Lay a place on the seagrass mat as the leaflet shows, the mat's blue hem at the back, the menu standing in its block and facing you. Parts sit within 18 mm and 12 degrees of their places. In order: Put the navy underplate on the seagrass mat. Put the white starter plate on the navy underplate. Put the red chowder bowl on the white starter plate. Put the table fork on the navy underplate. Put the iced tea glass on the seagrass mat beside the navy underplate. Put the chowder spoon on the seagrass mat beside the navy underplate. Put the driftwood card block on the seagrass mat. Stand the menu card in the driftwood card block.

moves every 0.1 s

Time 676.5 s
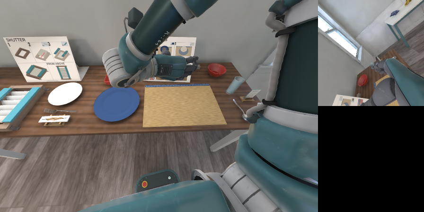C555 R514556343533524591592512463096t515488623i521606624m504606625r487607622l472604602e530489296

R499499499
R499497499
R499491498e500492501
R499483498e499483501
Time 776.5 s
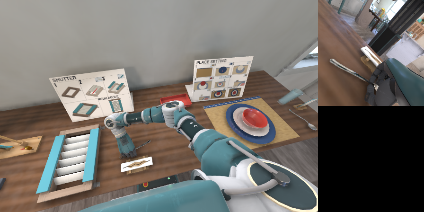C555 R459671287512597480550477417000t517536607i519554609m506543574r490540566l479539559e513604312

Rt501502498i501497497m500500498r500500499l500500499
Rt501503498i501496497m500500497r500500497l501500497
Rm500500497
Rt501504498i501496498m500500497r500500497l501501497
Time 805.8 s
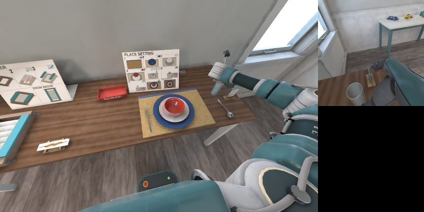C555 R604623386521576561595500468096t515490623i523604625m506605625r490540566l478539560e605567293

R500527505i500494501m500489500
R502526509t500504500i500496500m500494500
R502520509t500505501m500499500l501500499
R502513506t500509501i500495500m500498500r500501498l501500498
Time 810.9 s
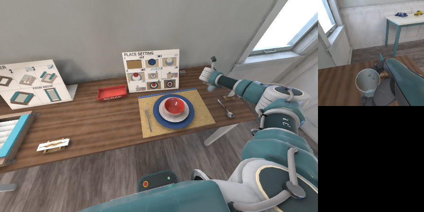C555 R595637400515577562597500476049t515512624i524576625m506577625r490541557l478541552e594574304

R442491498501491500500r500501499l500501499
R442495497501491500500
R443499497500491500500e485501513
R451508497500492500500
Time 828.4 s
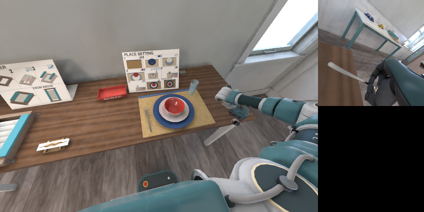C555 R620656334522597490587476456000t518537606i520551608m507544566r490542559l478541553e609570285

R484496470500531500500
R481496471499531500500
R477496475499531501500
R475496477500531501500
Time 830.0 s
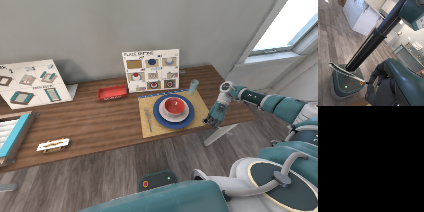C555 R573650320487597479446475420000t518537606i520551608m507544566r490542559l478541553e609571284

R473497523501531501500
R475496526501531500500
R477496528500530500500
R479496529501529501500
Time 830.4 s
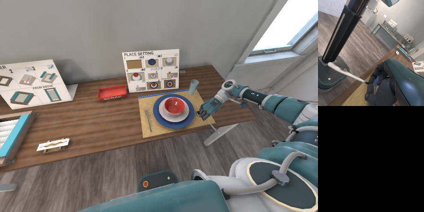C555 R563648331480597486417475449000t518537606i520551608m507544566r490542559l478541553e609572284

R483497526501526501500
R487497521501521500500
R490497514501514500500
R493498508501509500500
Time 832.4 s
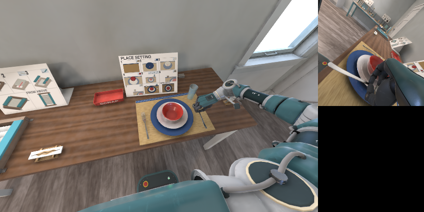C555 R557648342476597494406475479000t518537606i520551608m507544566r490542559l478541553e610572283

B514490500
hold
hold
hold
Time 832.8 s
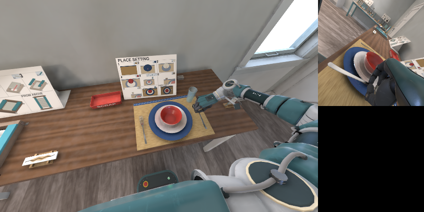C555 R556647341476597494405475479000t518537606i520551608m507544566r490542559l478541553e610571282

hold
hold
hold
R499499498
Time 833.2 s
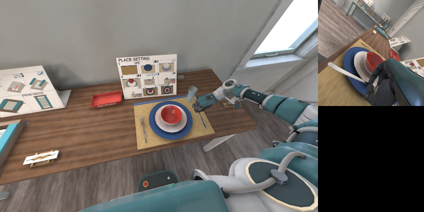C555 R557648342476597494406475479000t518537606i520551608m507544566r490542559l478541553e610572283

hold
hold
hold
R505503505501501496500
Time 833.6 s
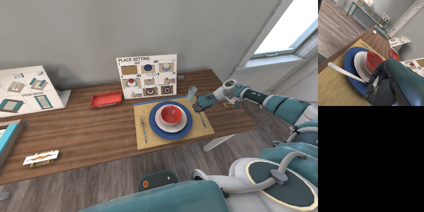C555 R557648341476597494405475479000t518537606i520551608m507544566r490542559l478541553e610572283

R510508511502502492500
R513516514503502490500
R513522513503502490500
R510526509502502492500
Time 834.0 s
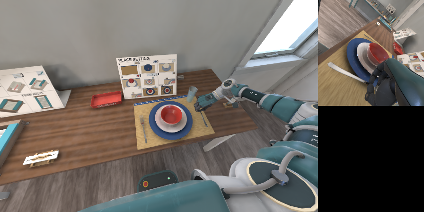C555 R562654347487599497403487481000t518537606i520551608m507544566r490542559l478541553e608573286

R505526505502501495500
R502521501
R500514499
R499506498
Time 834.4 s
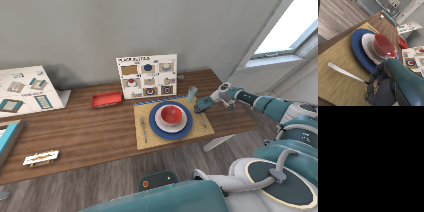C555 R564663348491600499402491481000t518537606i520551608m507544566r490542559l478541553e606577288

hold
R499499499
hold
hold
R500500499500501498500
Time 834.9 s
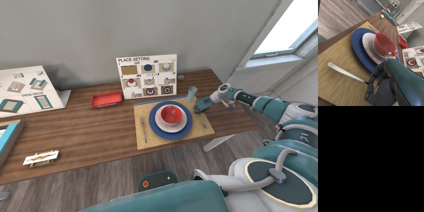C555 R564664348492600499402492481000t518537606i520551608m507544566r490542559l478541553e606577288

R500501500501502495500
R500502500502503494500
R500502499
R500503499
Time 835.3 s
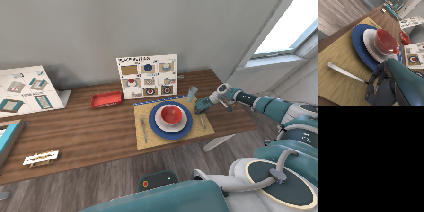C555 R565665348498600501401498484000t518537606i520551608m507544566r490542559l478541553e606576288

R500503499
R499503499
R499502499
hold
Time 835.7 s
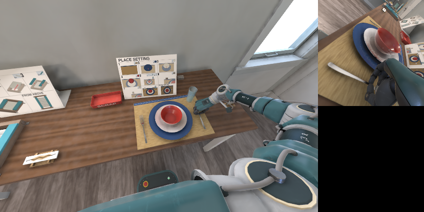C555 R564666349497600501401498484000t518537606i520551608m507544566r490542559l478541553e606577288

R499501499
hold
R499501499
R499501499
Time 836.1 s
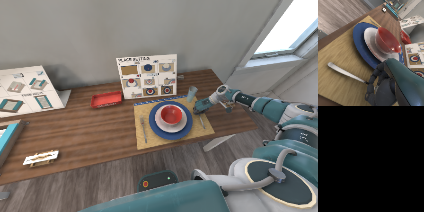C555 R564667349497600501401498484000t518537606i520551608m507544566r490542559l478541553e606577288

hold
R499501498
hold
R499501499
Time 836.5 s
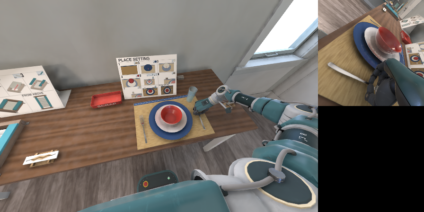C555 R564668348497600501401498484000t518537606i520551608m507544566r490542559l478541553e605578288

R500501499
R500501499
R499499499
R499499499
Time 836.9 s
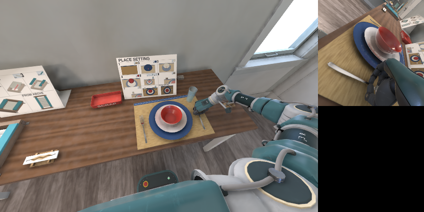C555 R564668349497600501401498484000t518537606i520551608m507544566r490542559l478541553e605578288

hold
hold
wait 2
Rt501502499i500498498
Rt500501500i500499500
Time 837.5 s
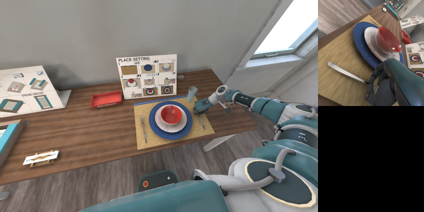C555 R564668349497600501401498484000t518537606i520551608m507544566r490542559l478541553e605578288

Rt500499500i500501500
Rt500498500i500502500
Rt500497500i500503500
Rt500496500i500504500
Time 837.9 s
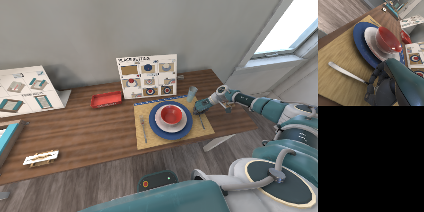C555 R564668349497600501401498484000t518535606i519552608m507544566r490542559l478541553e605578288

Rt500495500i499509500m500499504r500500502l500499502
Rt500497500m500500506r500500504l501498503
Rt500500501m500500506l500499505
Rt500502501m500500505r499500503
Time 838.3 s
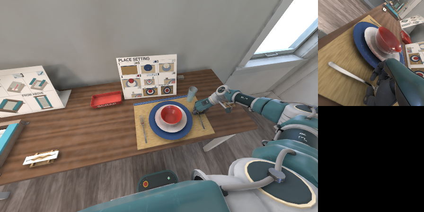C555 R564668349497600501401498484006t518531606i519561608m507544571r490541562l479539556e605578288

Rl500500503
Rr500500502
hold
hold
R499489498r500499501l500500501
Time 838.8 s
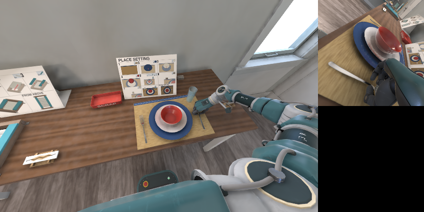C555 R564668349497600501401498484005t518533607i518562608m507544574r490541565l479539559e605578288

R499478499501499500500
R497471503505495499500r500499501
R494472507509489498500
R492476512514484496500
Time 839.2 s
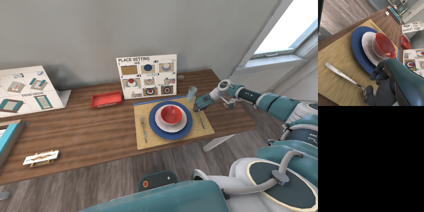C555 R563657351499600509403501474004t518533607i518562608m507544574r490540566l478539560e607574287

R490479515517480496500
R489481516519479495500
R489481516519478495500
R488480516519477495500
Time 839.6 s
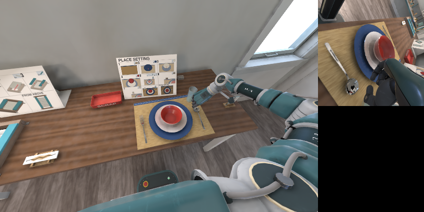C555 R559649359499594534415517449004t518533607i518562608m507544574r490540566l478539560e608571287

R488479516518477495500
R487478517518477495500
R487478517517477494500
R486478516517477493500
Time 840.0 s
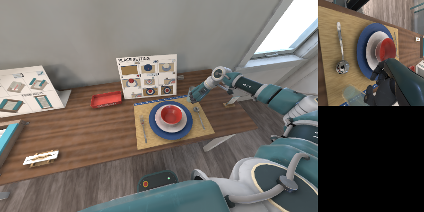C555 R554641367490583554437537432004t518533607i518562608m507544574r490540566l478539560e607570289

R486477516516477493500
R486477516516476493500
R486476515516476493500
R484476515516476493500
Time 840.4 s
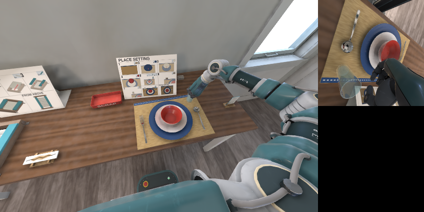C555 R548631374477571567466558426004t518533607i518562608m507544574r490540566l478539560e605569292

R484475514515476492500
R483475514514476492500
R483475514514476491500e493493511
R483476513514476491500
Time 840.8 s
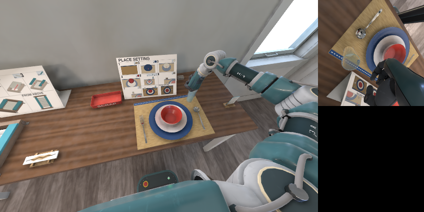C555 R541621381461561569498575434004t518533607i518562608m507544574r490540566l478539560e602568296

R484476512514477492500
R485479510511480493500
R488482508509484494500
R492488505506489496500
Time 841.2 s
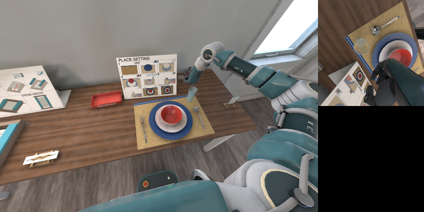C555 R535613385448555566521583448004t518533607i518562608m507544574r490540566l478539560e600566299

R495493502504494497500
R497497500502497499500
hold
hold
R500499499
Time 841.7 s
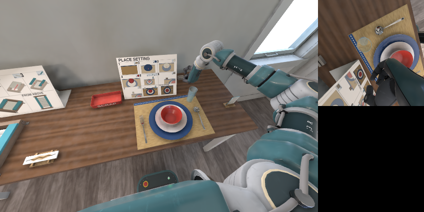C555 R534612385446554565524584451004t518533607i518562608m507544574r490540566l478539560e600565300

hold
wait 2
Rt500497504i499504506m499500504
Rt500485513i499518515m499504522
Rt501468517i502534516m498526543
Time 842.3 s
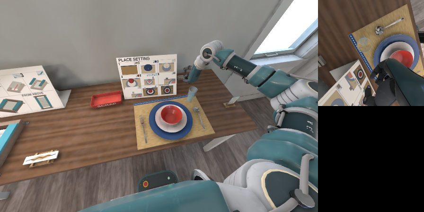C555 R535612385446554565524584451012t518528612i517568616m506543581r490540566l478539560e600565300

Rt498464512i505537509m500551545
Rt498472504i505522502m499552527
Rt497484499i504508500m502538508
Ri502503499m501519500
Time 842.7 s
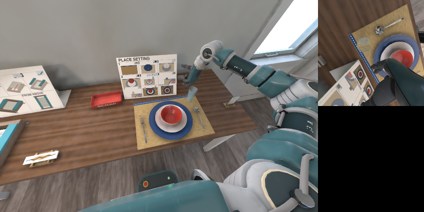C555 R535612385446554565524584451096t515490624i523603625m505601626r490540566l478539560e600565300

hold
hold
Rt500507501i500499500m501497500
Rt500512501i500493500m501491500
R499498498t500515501i501491500m500488500
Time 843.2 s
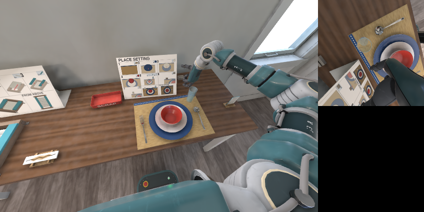C555 R535612385446554565524584451091t515495624i523599626m506603625r490540566l478539560e600565300

Rt500512500m500489500
Rt500512500i500492499m500488500
Rt500506500i500490500m500488500
Rt500507500i500489500m500489500
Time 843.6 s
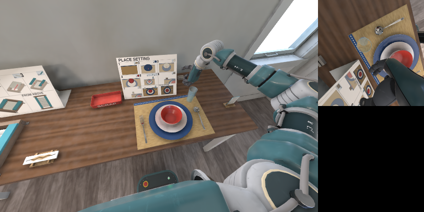C555 R535611385446554565524584451062t515509624i524587626m506587625r490540566l478539560e600565300

Rt500506500i500501500m500499500l501500499
Rt500501500i500500499m500498500l501500500
Rt500499500i500499500m500498500
Rt500503500i500494500m500495500r500500499l500500499
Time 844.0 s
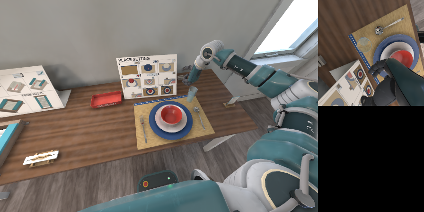C555 R535611385446554565524584451055t515512624i524584625m506582626r490540566l479539560e600565300

Rt500501500i500497500m500498500r500500501l500501500
Rt500505500i500498500m500498500r499500500l500500499
Rt500499500m500501500r500500501l500500501
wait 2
B500498501
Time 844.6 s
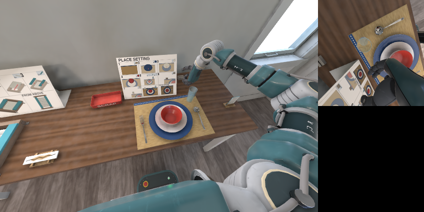C555 R535611385446554565524584451051t515514624i524580625m506581626r490540566l479539560e600565300

B501492505
B502482510
B503472515
B504463519
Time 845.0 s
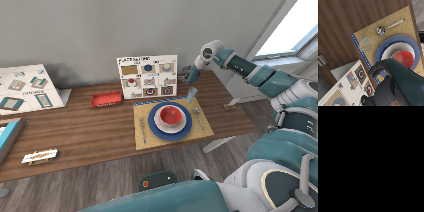C555 R535611386446554565524584451051t515514624i524580625m506581626r490540566l479539560e601565300

B505457522
B505453525
B506452526
B506453526
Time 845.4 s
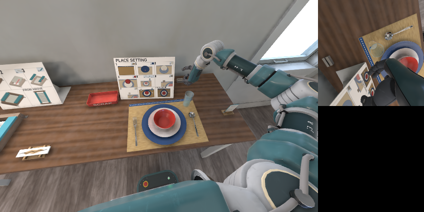C555 R535612385446554565524584451051t515514624i524580625m506581626r490540566l479539560e600565300

B506455525
B504460522
B503466519
B502474514
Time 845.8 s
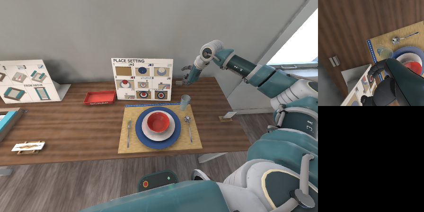C555 R534612385446554565524584451051t515514624i524580625m506581626r490540566l479539560e599565299

B502483509
B501492504
B500494503
B499489507
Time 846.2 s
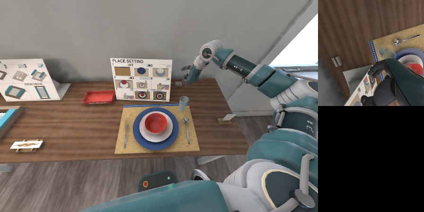C555 R534611385446554565524584451051t515514624i524580625m506581626r490540566l479539560e599565300

B498478513
B498468518
B498459521
B498454524
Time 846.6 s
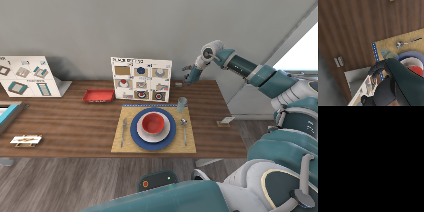C555 R536611385446554565524584451051t515514624i524580625m506581626r490540566l479539560e601565300

B497452526
B497452527
B497454525
B498457523
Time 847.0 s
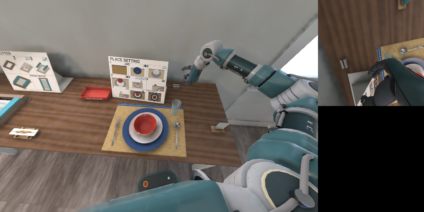C555 R534611385446554565524584451051t515514624i524580625m506581626r490540566l479539560e599565300

B498463520
B499470517
R498499499 B499479512
B499488507
